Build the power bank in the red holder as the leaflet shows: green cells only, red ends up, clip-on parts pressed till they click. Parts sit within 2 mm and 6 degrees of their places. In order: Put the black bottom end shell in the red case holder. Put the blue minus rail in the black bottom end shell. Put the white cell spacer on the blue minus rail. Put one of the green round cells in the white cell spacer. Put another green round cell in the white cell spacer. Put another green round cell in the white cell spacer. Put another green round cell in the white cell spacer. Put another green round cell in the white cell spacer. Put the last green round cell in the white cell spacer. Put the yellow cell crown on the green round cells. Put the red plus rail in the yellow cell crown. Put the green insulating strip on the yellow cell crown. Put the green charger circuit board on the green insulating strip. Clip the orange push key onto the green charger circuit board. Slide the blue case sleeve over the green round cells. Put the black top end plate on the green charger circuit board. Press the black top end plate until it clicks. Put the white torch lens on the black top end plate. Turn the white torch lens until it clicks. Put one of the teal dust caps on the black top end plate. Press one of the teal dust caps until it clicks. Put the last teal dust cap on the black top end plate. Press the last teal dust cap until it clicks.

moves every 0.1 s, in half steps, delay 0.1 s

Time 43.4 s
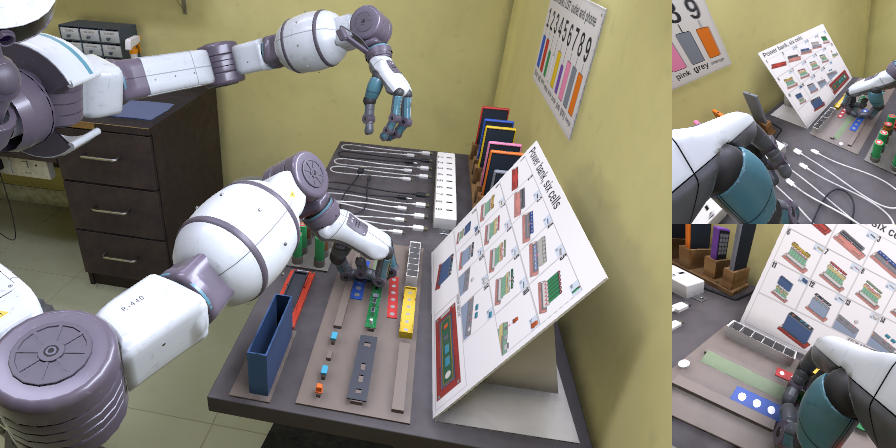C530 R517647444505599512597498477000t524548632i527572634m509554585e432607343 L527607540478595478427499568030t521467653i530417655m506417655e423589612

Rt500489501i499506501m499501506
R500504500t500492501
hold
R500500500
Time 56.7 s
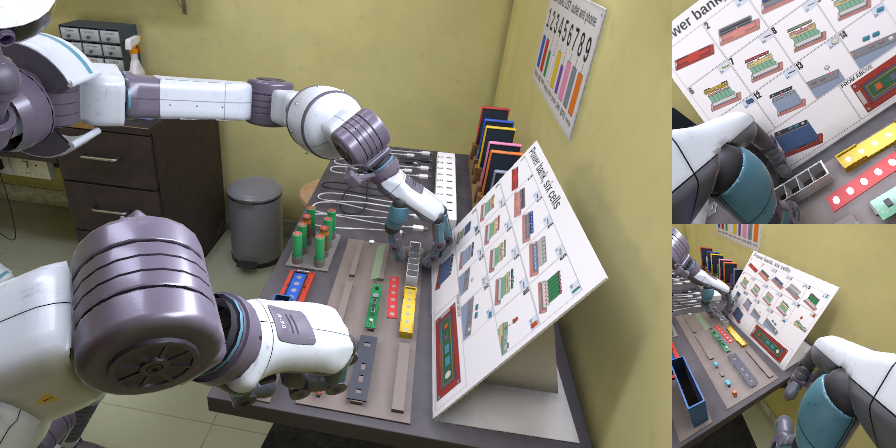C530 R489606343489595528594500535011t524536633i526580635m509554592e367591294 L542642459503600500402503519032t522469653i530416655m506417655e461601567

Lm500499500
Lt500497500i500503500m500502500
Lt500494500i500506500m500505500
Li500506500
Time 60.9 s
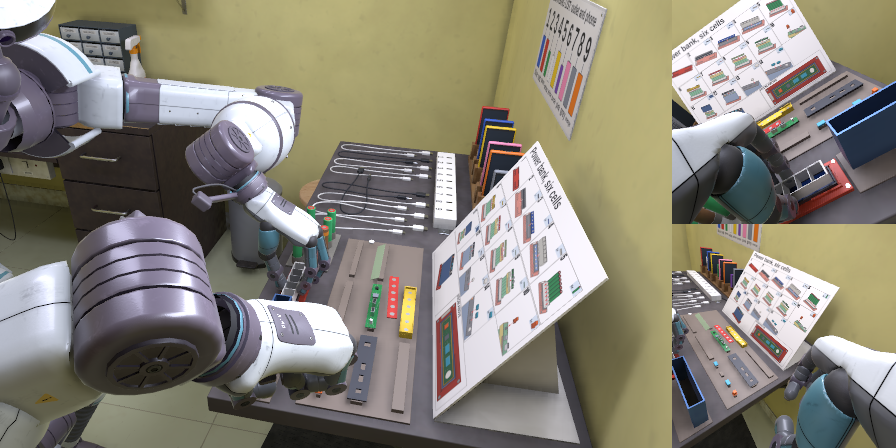C530 R489606343489595528594500535011t524536633i526580635m509554592e367591294 L484640433503600498401503514017t522461653i530425655m506423654e467602552

L500500500
hold
Lt502489497i499508497
Lt501496499i500503499m500501500
Lt500501500i500499500m500499500
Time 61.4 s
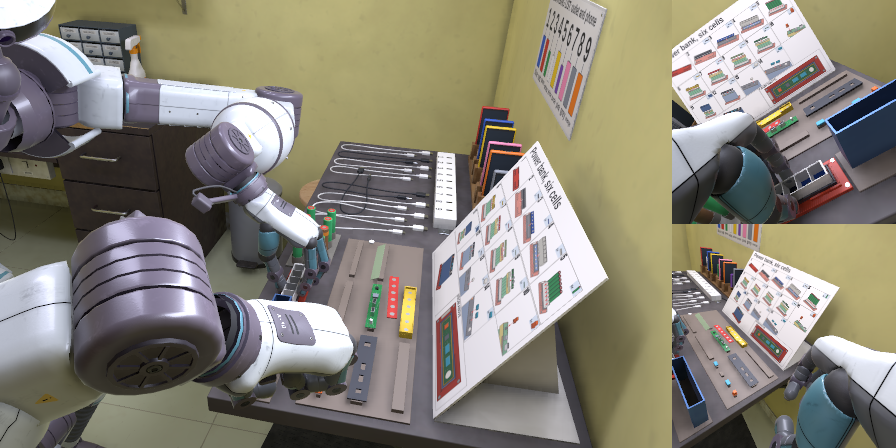C530 R489606343489595528594500535011t524536633i526580635m509554592e367591294 L484640433503600498401503514017t522462653i530425655m506423654e467602552

hold
Li500499500m500499500
Lt500501500i500499500m500499500
Lt500503500i500497500m500497500
Lt500505500i500496500m500496500
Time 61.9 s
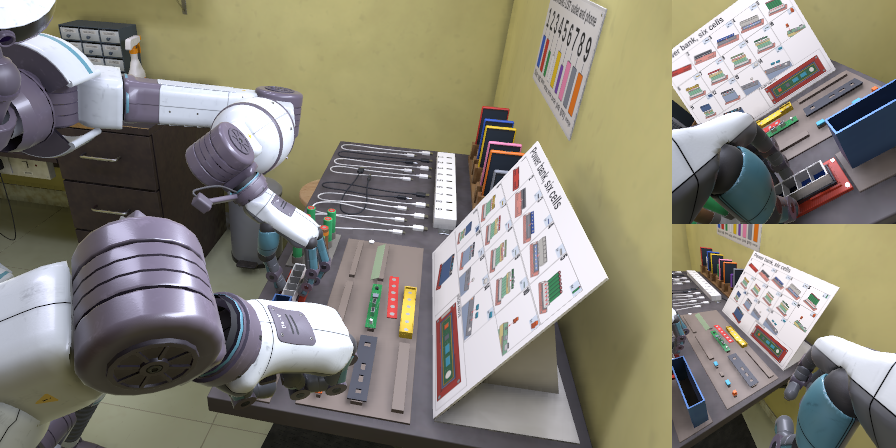C530 R489606343489595528594500535011t524536633i526580635m509554592e367591294 L484641433503600498401503514022t521464654i530423655m506421655e467602552

Lt500503500i500496500m500497500
Lt500500499m500499500
Lt500498500
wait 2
L500482500i499500499
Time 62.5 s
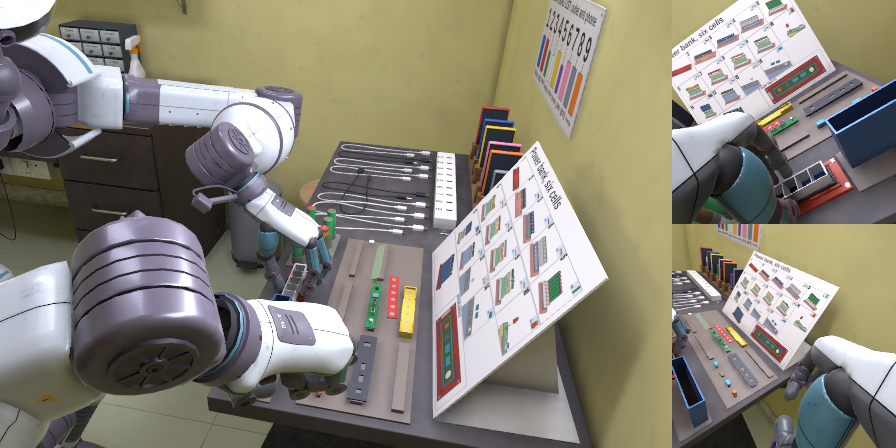C530 R489606343489595528594500535011t524536633i526580635m509554592e367591294 L484640433503600498401503514027t521466653i530418655m506418655e467602552

L501464504t500499500i499502500m500502500
L499446520i500501500
L499440540502502499500i500501500m500501500e492462537
L500452566502504499500e478466566
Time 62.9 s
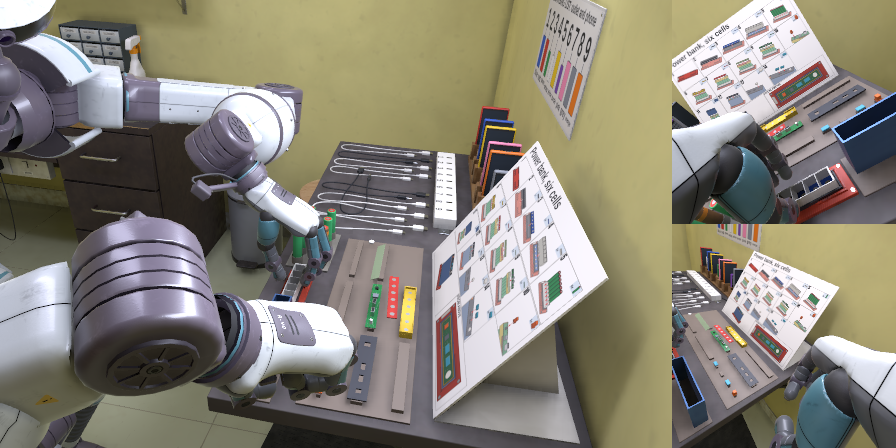C530 R489606342489595528594500535011t524536633i526580635m509554592e367591294 L484634435503600498401503514025t522465654i530419655m506420655e467600553

L499472586503504500500e465480590
L500486590501504502500e456490594
L501488582503504500500e457490586
L499492562503504500500e464492564
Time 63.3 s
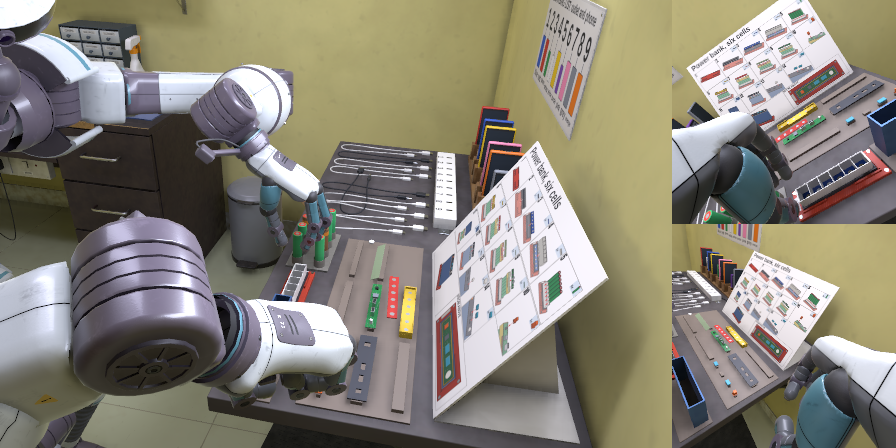C530 R489606343489595528594500535011t524536633i526580635m509554592e367591294 L484627451504600499402504517025t522465654i530420655m506420655e460594570

L499496540
L501498519
hold
hold
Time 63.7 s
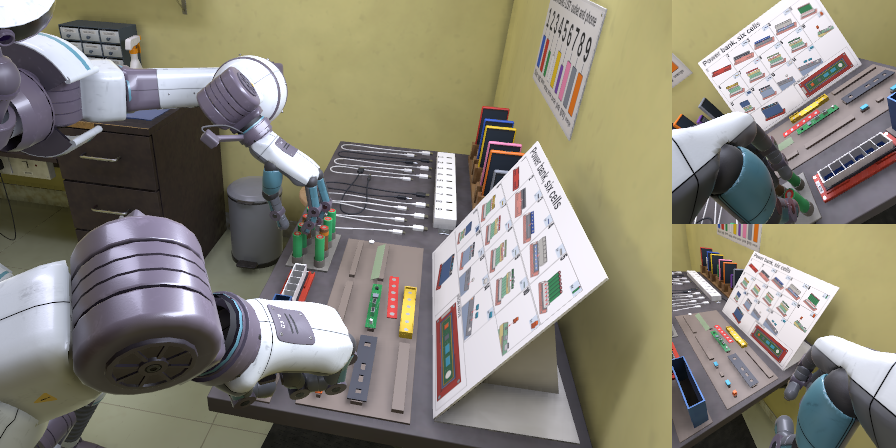C530 R489606343489595528594500535011t524536633i526580635m509554592e367590294 L484626460504600500402504519025t522465654i530420655m506420655e454593579

hold
L500512500
L500526500
L500532500
